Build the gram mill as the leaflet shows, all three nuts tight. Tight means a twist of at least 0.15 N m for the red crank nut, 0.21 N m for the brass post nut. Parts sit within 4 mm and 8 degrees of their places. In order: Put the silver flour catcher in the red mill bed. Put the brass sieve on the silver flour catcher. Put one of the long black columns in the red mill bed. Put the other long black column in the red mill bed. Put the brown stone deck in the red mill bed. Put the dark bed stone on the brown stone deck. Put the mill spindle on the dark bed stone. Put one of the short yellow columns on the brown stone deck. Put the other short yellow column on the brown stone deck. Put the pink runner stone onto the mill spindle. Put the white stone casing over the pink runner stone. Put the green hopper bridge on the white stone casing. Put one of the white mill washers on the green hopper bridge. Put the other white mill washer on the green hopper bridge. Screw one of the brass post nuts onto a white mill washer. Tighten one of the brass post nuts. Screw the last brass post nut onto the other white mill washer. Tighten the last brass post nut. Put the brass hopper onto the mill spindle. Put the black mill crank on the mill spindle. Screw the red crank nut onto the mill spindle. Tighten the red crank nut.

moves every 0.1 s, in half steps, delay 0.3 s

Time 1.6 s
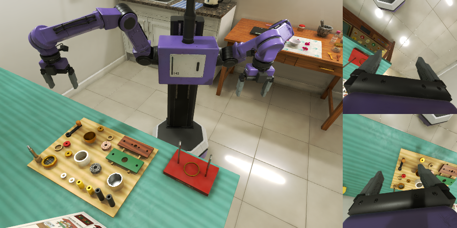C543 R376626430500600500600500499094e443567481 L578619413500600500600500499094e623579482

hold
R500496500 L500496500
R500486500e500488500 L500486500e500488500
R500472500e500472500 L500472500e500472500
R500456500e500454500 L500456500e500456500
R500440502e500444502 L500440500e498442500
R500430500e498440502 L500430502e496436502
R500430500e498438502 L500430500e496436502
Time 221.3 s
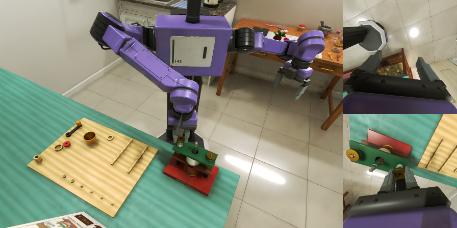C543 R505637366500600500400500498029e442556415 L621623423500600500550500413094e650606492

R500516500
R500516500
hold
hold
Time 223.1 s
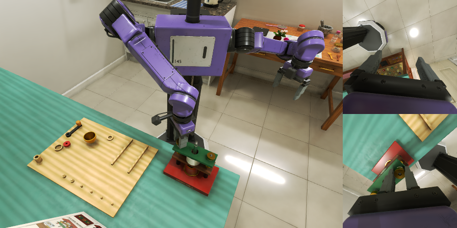C543 R505641366500600500477500597029e453547419 L621622423500600500550500413094e650606492

R500502498500664500500
R498502498500664500500
R498502500500664500500
R498502500500664500500e565490525
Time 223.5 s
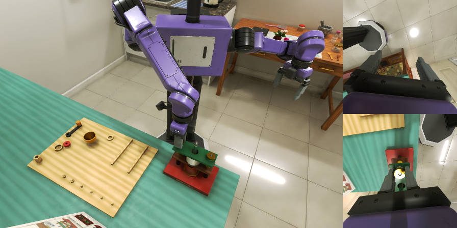C543 R505641366500600500557500582029e463542424 L621623423500600500550500413094e650606492

R498502500500664500500e552494519
R498502500500664500500e532498511
R498502500500664500500e518500506
R500502500500664500500e506500502
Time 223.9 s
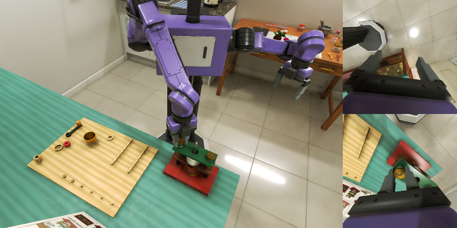C543 R505641365500600500599500513028e473539428 L621623423500600500550500413094e650606492

R500502500500664500500e502500500
R500502500500664498500e500500498
R500502500500656498500e500500500
R500502500500618500500
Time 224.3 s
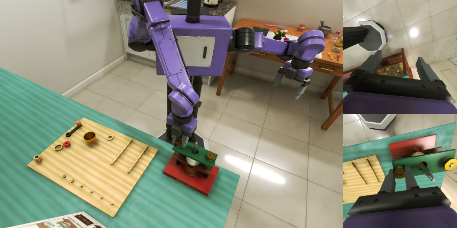C543 R504641365500600500576500435028e475539428 L621622423500600500550500413094e650606492

R500502500500564500512
R500502500500486500500e478502490
R500502500500416500500
R500500500500368500500
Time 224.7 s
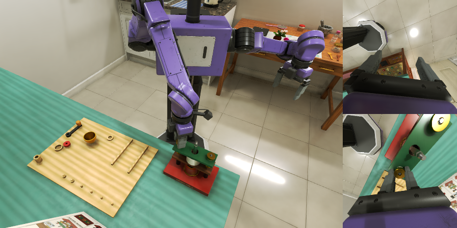C543 R504641366500600500519500402040e476539429 L621623423500600500550500413094e650606492

R500498500500344498500
R500498498500334498500e429520470
R500500498500332500500
R500500498500330500500e429532470
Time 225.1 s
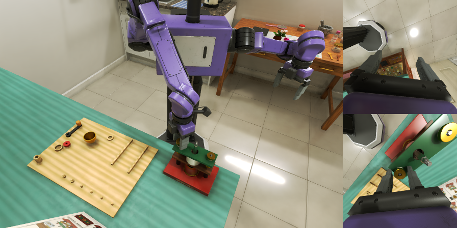C543 R504642366500600500563500422040e469540426 L621622423500600500550500413094e650606492

R500500498500330500500
R500500500500330500500
R500500500500330500500e437542471
R500500500500330500500
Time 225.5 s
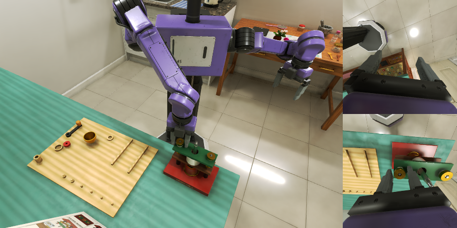C543 R505642366500600500600500498040e459544421 L621623423500600500550500413094e650606492

R500500500500330500500
R500500500500330500500e447552477
R500500500500330500500
R500498500500330500500
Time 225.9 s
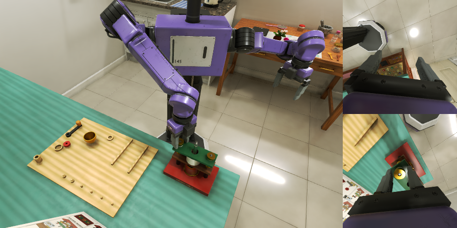C543 R505642366500600500566500575040e450550417 L621623423500600500550500413094e650606492

R500498500500330500500e458554483
R500498500500330500500
R498500500500330500500
R498500500500330500500e468556487
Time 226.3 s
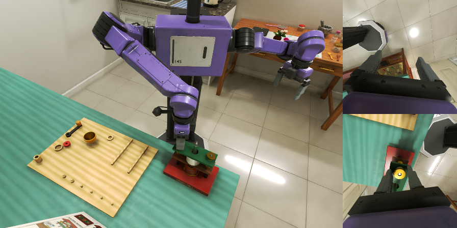C543 R505641366500600500485500599040e443558414 L621622423500600500550500413094e650606492

R498500500500330498500
R498500500500330498500
R498500500500330498500e476552493
R498500500500330500500
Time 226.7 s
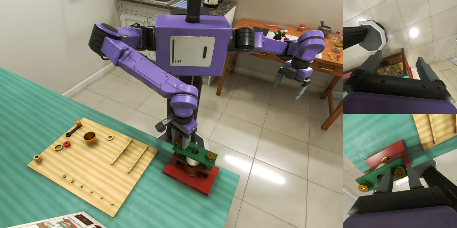C543 R505641366500600500415499553040e438566412 L621623423500600500550500413094e650606492

R498500500498330500500e482558492
R498500500498330500500
R500502500500338500500
R498502500500378500500
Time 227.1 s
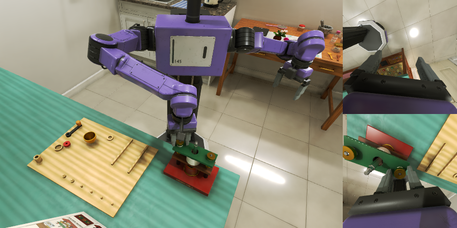C543 R504641366500600500405500469040e435573411 L621623423500600500550500413094e650606492

hold
hold
R500500500
hold
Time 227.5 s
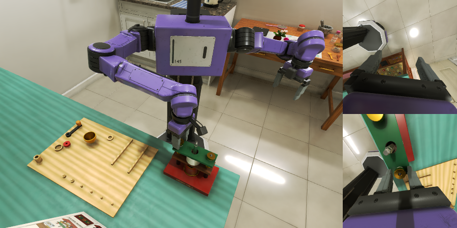C543 R504642366500600500448500415040e434579410 L621623423500600500550500413094e650606492

hold
hold
R500500500500548500460e502494500
R500500500500596500500
R500500500500640500500
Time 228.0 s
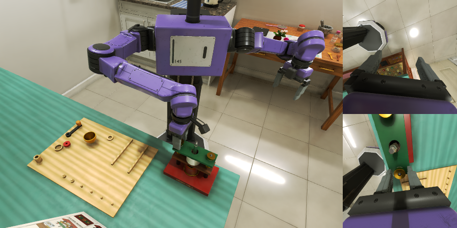C543 R504642366500600500452500412040e434580410 L621623423500600500550500413094e650606492

R500500500500660500500e510454506
R500500500500666500500
R502500500500670500500
R502500500500670500500e518446510
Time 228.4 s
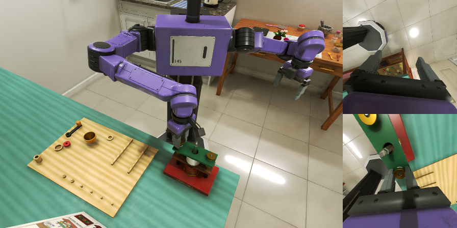C543 R504642366500600500419500442029e434575411 L621622423500600500550500413094e650606492

R502500500500670500500
R500500500500670500500e522452510
R500500498500670500500
R500500498500672500500
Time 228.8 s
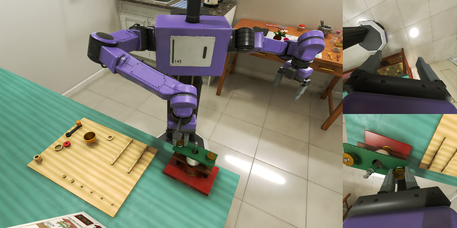C543 R505642366500600500403500524029e437568412 L621622423500600500550500413094e650606492

R500500498500672500500e534448513
R500500498500672500500
R500500498500670500500e538450517
R500500498500670500500
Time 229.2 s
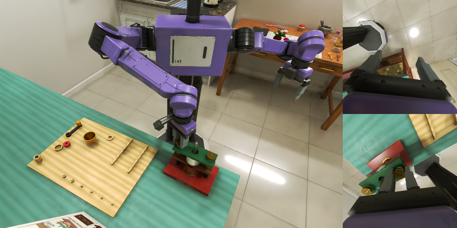C543 R505642366500600500455500589029e441560414 L621622423500600500550500413094e650606492

R500500498500670500500e546452521
R500500498500670500500
R498500500500670500500
R498500500500670500500e559458525
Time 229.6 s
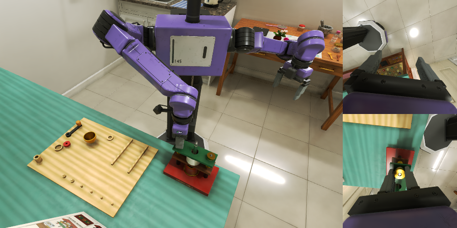C543 R505642366500600500540500592029e448552417 L621622423500600500550500413094e650606492

R498500500500670500500
R498500500500670500500
R498500500500670500500e565470527
R498500500500672500500
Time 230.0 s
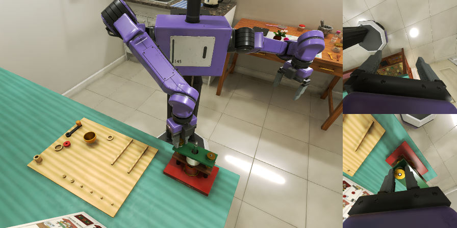C543 R505642365500600500596500529029e456545420 L621623423500600500550500413094e650606492

R498500500500672500500
R498500500500670500500
R500500500500662500500e567486527
R500500500500622502500
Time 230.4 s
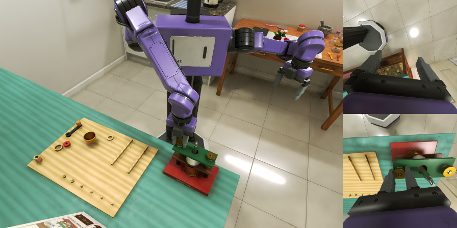C543 R504642366500600500584500446029e466541424 L621623423500600500550500413094e650606492

R500500500500566502511
R500500500500486502500
R500500500500416500500
R500500500500368500500
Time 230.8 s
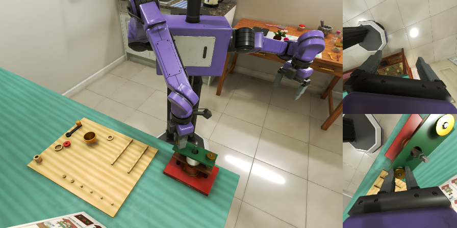C543 R504642366500600500527500404029e473539427 L621623423500600500550500413094e650606492

R498500498500344500500e431516472
R500500498500334500500
R500498498500330500500
R500498498500330500500
